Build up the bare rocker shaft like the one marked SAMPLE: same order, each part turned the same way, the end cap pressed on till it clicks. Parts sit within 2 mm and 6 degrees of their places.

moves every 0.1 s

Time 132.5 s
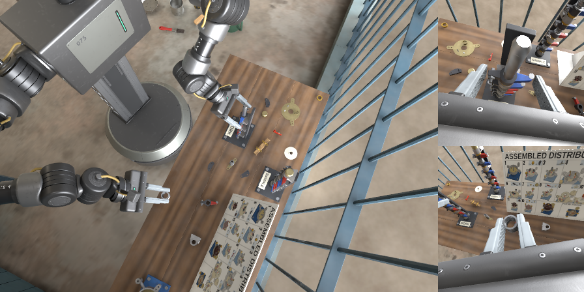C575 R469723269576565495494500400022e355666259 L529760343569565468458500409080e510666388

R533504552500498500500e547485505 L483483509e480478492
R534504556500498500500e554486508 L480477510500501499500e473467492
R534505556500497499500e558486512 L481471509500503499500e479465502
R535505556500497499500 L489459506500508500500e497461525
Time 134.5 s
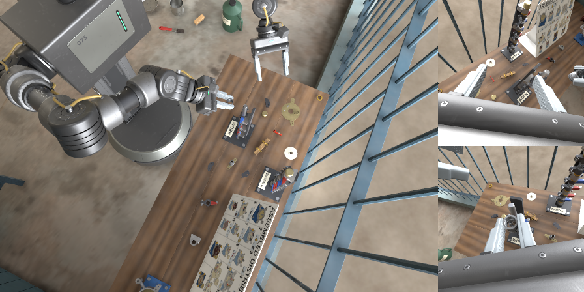C575 R516730344577564504505500400022e429656297 L550723364518564426403499475080e531669477

hold
hold
hold
R500500499 L499500499
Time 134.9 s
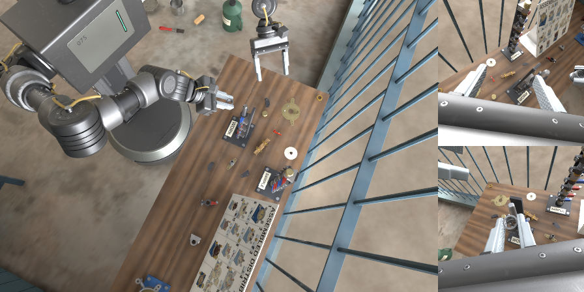C575 R516730344577564504505500400022e429656297 L550723364519564426403499475080e530669477

R499500499
R499500499
hold
hold
hold
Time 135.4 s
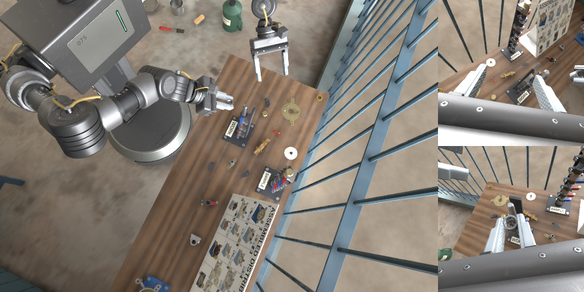C575 R516730343577564504505500400022e428656297 L550723363519564426403499475080e531669476

R515503501500500501504
R530506501
R534507501
R528506501 L501500500
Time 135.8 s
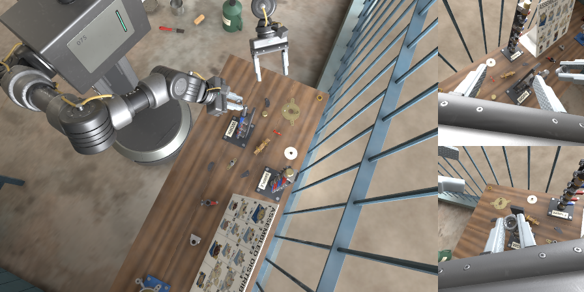C575 R525732344576565504506500400022e433660300 L550723363519564426403499475080e531669476

R516506501
R504507500
R499512499
R499516499
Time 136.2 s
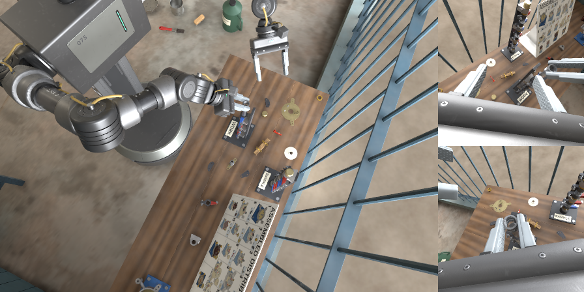C575 R529736344576565504505500400022e436664301 L549723363519564426403499475080e531669476

R500519500
R500522500
R499528500e506516500
R499532500
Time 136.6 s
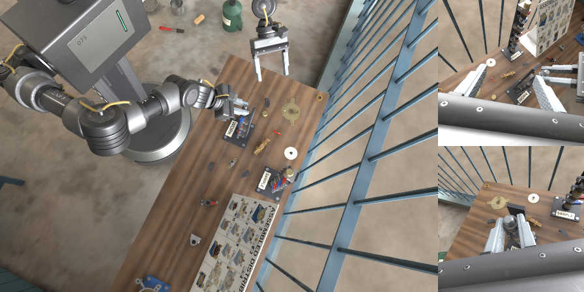C575 R530746344576565504505500400022e438670301 L550723363519564426403499475080e531668476

R499527500
R499518500
R499508500
hold
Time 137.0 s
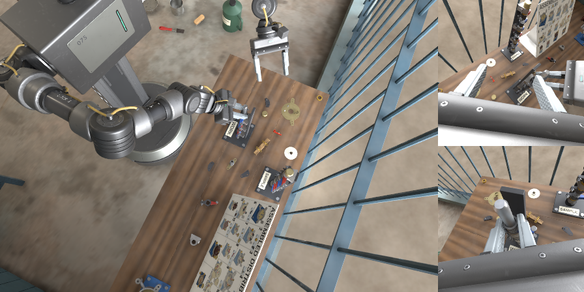C575 R529754344576565504505500400022e440676301 L550723363519564426403499475080e531668476

R499500500
hold
R500500500500500500510
R500500500500500500508
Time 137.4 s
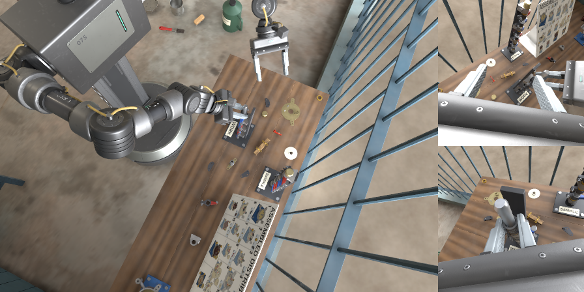C575 R529754344576564504505500400028e440676301 L550723363519564426403499475080e531668476

hold
hold
R498498500
R489491499
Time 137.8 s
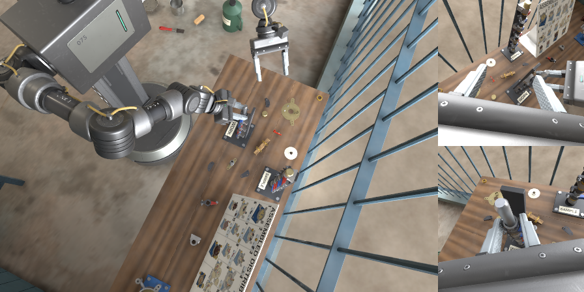C575 R529754344576565504505500400030e440676301 L550723363519564426403499475080e531668476

R479483498
R475480498500499501500
R475484495500498502540
R473496484500493505540
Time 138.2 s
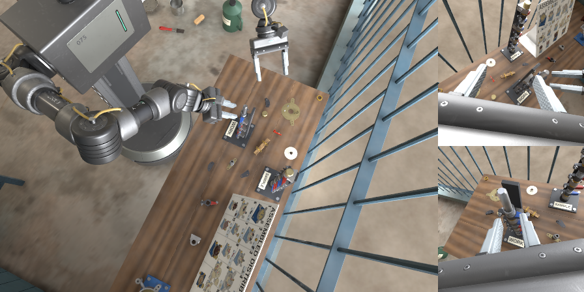C575 R518747342575566506508500400034e434669296 L549723363519564426403499475080e531668476

R468510472499488509540e470495467
R461518460498484512540e463498462
R456520456497481513533e460500463
R453522454497480514500e461501467
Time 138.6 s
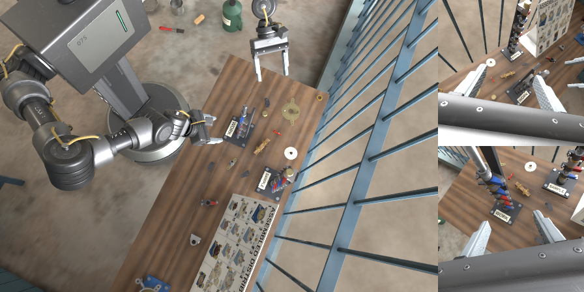C575 R502754325559578519532500405081e420668281 L550723363519564426403499475080e531669476

R452522454496480514500
R453522453494480514500
R453523453493480513500e473509481
R453523453492480512500e474515481
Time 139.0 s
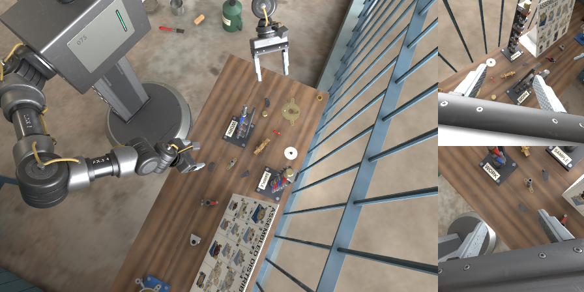C575 R482764306537589526558500418089e406669270 L550723363519564426403499475080e531668476

R452523453491480512500e478516484
R452522452490480512500e482511488
R452522452490480511500e484511490
R453523453489481510500e486514491
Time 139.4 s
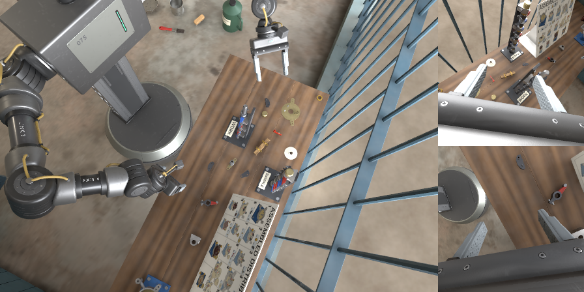C575 R462773285516597520579500438089e397675264 L550723363519564426403499475080e531668476

R453523453488481509500e485515491
R454522453487481508500e483513491
R458520457488482507500e484514492
R467515466490486505500
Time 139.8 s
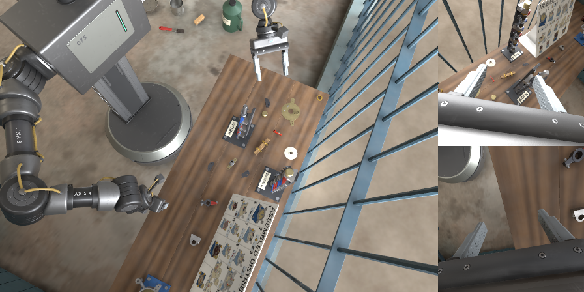C575 R443782267502600506592500461089e389681260 L549723363519564426403499475080e531668476

R476511475492490504500
R488505487
R496502496498498501500
hold
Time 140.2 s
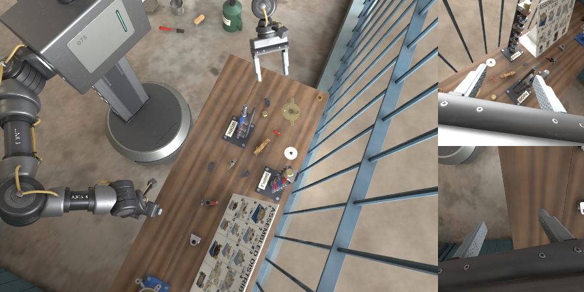C575 R439784262500600500595500468089e387682259 L550723363519564426403499475080e531668476

hold
B501500501
B506500510
B515500527
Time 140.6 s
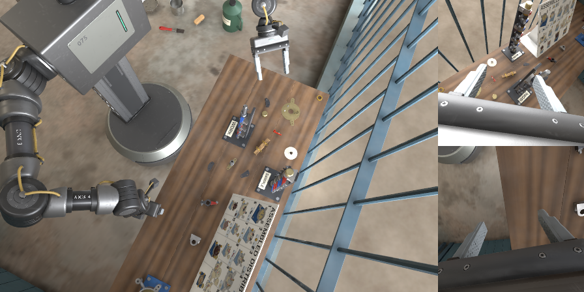C575 R443784262500600500595500470089e389682259 L551722365521564426404500473080e531668477

L503501501 B525501545
R505501500 L505503501 B533502558
B536502562
L502501501 B534502558
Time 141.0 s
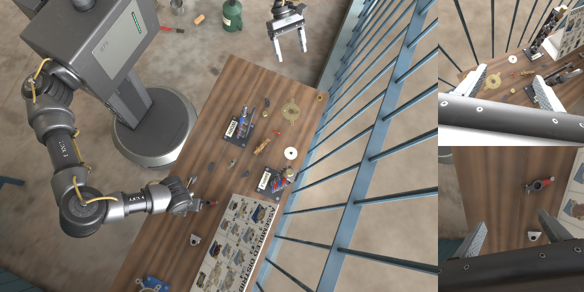C575 R480784265499600500599501486089e424682253 L569723386532565431410499457080e529669491

B528501548
B519501533
B509500516
R496499499 L497498498
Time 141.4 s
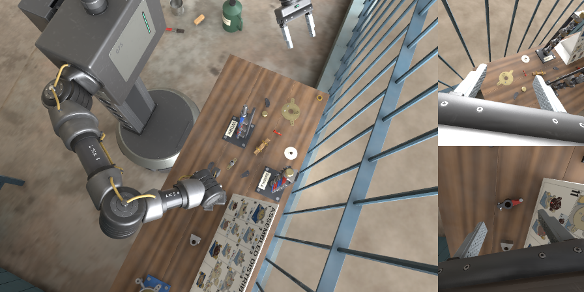C575 R497784269499600500600501494089e447682253 L576723397538564434414499450080e526669500

hold
hold
hold
hold
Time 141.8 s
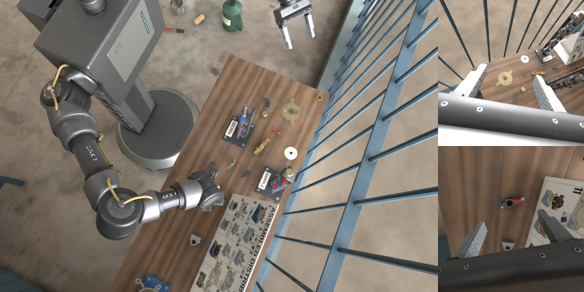C575 R495784269500600500600500494089e446682252 L575723396538564434413499450080e527669500

hold
hold
hold
R500511500 L508515497500498500461
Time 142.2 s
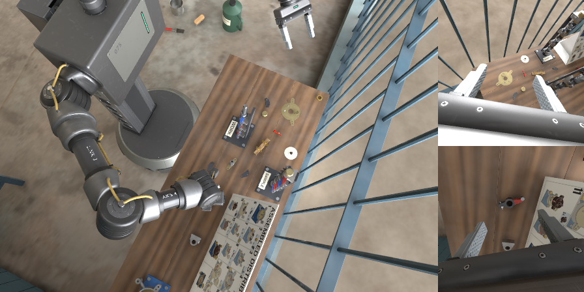C575 R495784269500600500600500494089e446682252 L575723396538564434414500450080e527669500

R500524500 L519532495500495500500
R501534499 L529549493500493500500
R501537499 L534557491500491500500e519524476
R500531499500501499500 L535560491500491500500
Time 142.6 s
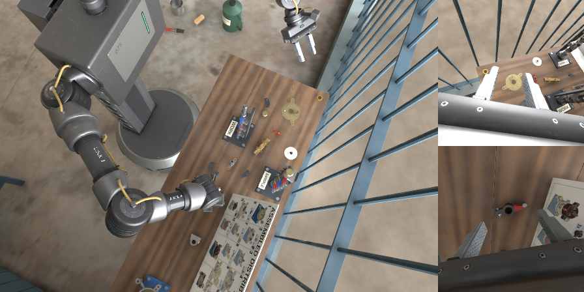C575 R496798269499600500600501494089e449690253 L588744393545565438420499441041e533677492

R499523500 L534560491500490499500
R499511500 L534561492500490499500
L535561492500490499500e515537465
R501500500 L535561491499491499500e512538463
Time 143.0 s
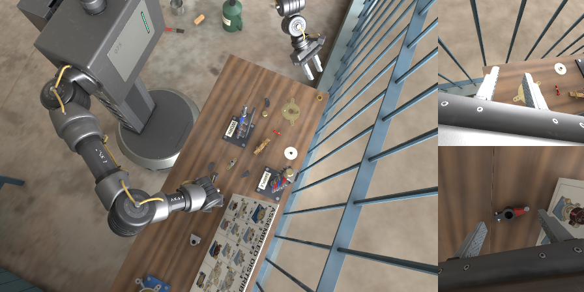C575 R495802268500600500600500493089e449695253 L603770389553565445428500430041e541691478

L535561491500491499500
L534559491500490499500
L531553492500491499500
L524544494500493499500
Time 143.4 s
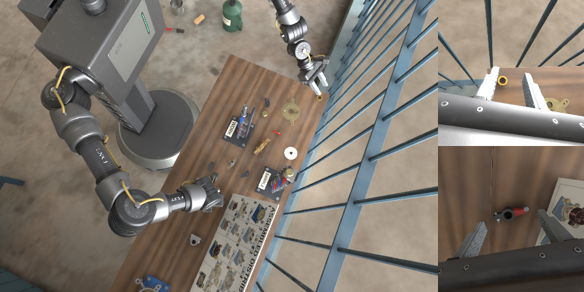C575 R496803268500600500600500493089e449695253 L617795385560565452438500422041e544710461

L517530496500495499500
L509515498
R499499500
L501499500500499500500
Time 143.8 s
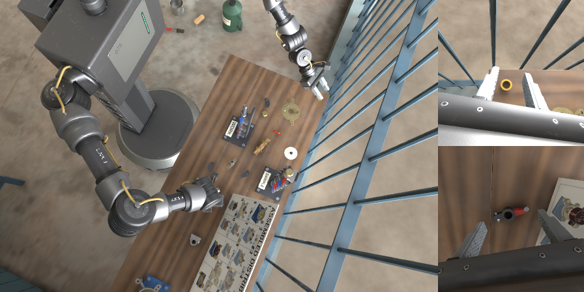C575 R495803268500600500600500493089e449695253 L620801385562564454440500420041e543718454

hold
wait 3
R500500501 L500499501
hold
hold
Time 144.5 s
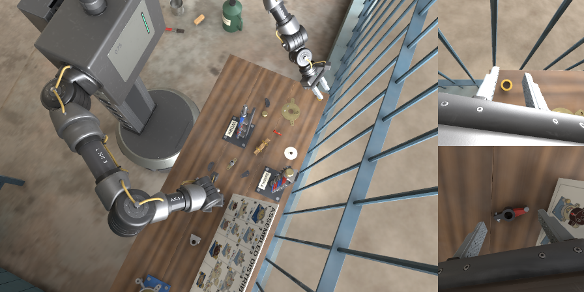C575 R495803269500600500600500493089e449695253 L620801385562564455441500420041e543718454

hold
R500511500 L500512500499500500500
R500522500 L500523500
R500525499500499501500 L499527500
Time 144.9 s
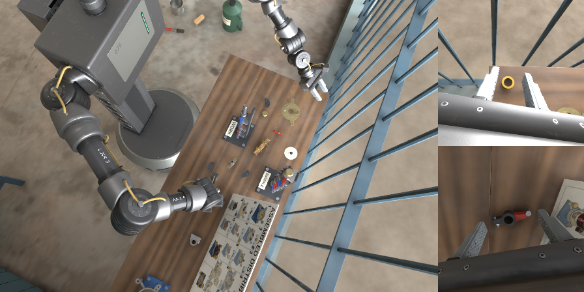C575 R495808269500600500600500494089e450698254 L620807385562564454441500420041e542722452

R500521499 L501521500
R499514500 L500514501
R499507500499500499460 L499507500500500500460
R500502501499500499460 L500502500
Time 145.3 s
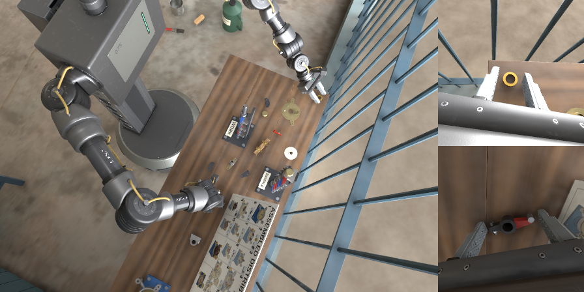C575 R495814268500600499600500494087e452703255 L620812385562564454441500420040e540728449

R500500502500500500460 L501501499
R500500502500500500460
R500500500500500500490
R500500500500500500490
R500500500500500500490
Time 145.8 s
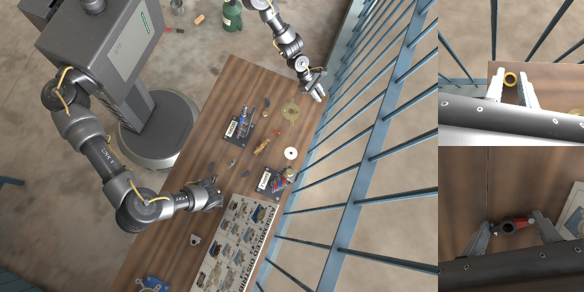C575 R495814269500600499600500494072e452703255 L621812385562564454441500419023e540728448

hold
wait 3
R500484501500501500500 L499485500
R501468504500503500500 L497468501
R505457516500512500500e501471500 L490452504500503500500e511458527
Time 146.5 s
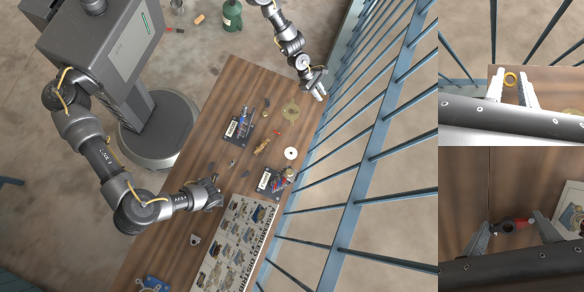C575 R496807269500600500600500492072e451698254 L620806385562564454441500419023e542722452

R507454530500521501500 L480447506500506500500e508451534
R511451541500529501500 L473442508500507500500
R513452548500534500500 L468441509500508501500
R514453550500536500500 L466439509500509501500
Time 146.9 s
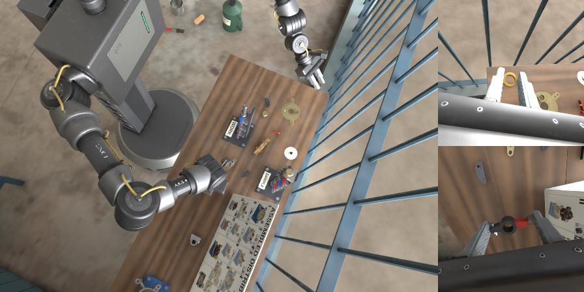C575 R500787285500600500589500454072e455687258 L609782388557564449434500425023e543702469

R514452551500537500500 L465438509500510500500
R514452552501537500500e524470528 L465438509500510500500e487459537
R514453552501537501500e523463533 L465439509500510500500e485461533
R514453552500537501500e522461537 L465439509500510501500e482463532
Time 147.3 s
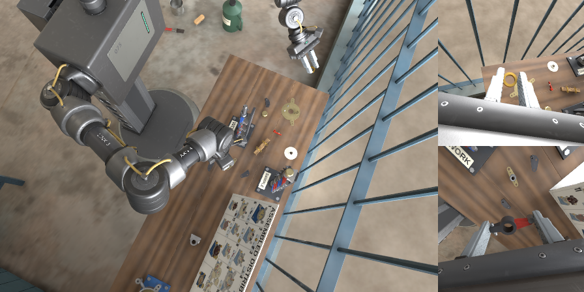C575 R506767308500600500551500414072e464674269 L594756391550564441424500435023e538684485

R514454552500536500500e519461540 L466440509500510501500e481468530
R514454553500537500500e516461543 L466440508500509500500e481470527
R514454552500537500500e513463545 L468444508500508500500e481474523
R513456551500536500500e510466546 L474456506500507500500e484480517
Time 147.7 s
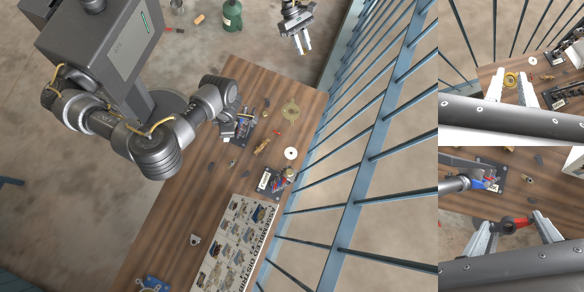C575 R511747330500600500500500400072e471658287 L580732395542564436416500446023e530672497

R513459548500534500500e506468546 L482468504500506501500
R511468538500526500500e504478536 L491483502
R508476527500519500500e503487525
R504488512501510500500e501495512
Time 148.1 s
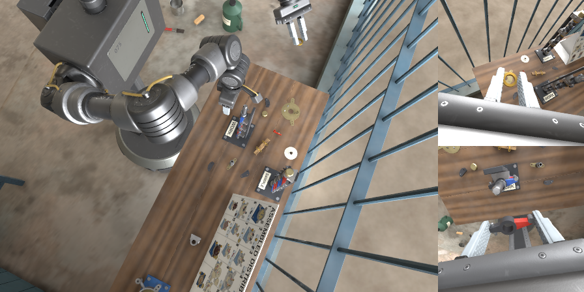C575 R516733347500600500461500408072e474648303 L575723397538564433413499450023e526668500

R502496503
hold
R499500499500500500500
R501501499500500500504
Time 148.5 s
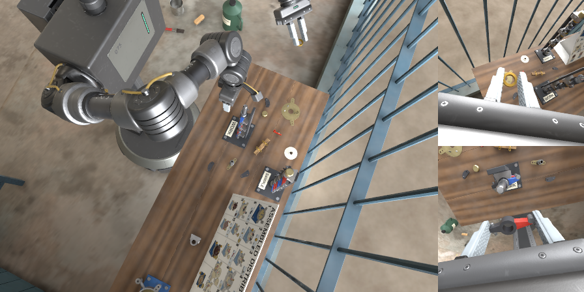C575 R516732348500600501458500409072e473648304 L575723396538564434413499450023e526668500

R513503494
R526506488
R528507486499500500500
R524506489
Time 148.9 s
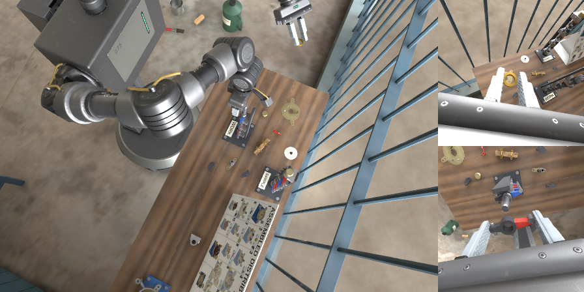C575 R525734344499600500458500409072e476650307 L575723396538564434413499450023e526668500

R513506494
R504508498
R500511500
R499513500
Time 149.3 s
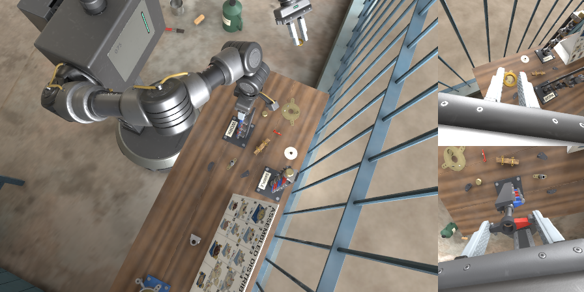C575 R528738342500600500458499409072e478653308 L575723396538564433413499450023e526668500

R499516500
R500517499
R500519499
R499519499
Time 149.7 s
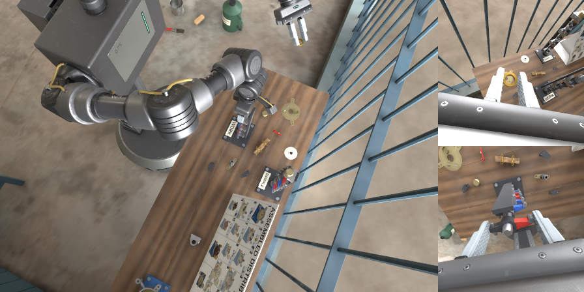C575 R528746342499600500458500409072e480658307 L575723396538564433413499450023e526668500

R499516499
R500512499
R500506499
hold
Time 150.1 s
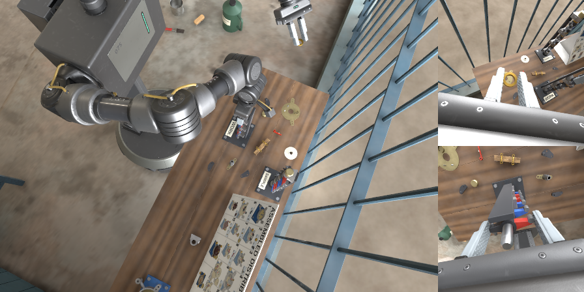C575 R528751342500600500458500409072e481662306 L575723396538564433413499450023e526668500

hold
R499500499500500500510 L496489496500496499500
R498499500500500500508 L490479491500493499500
R490492504 L477480482501490500500
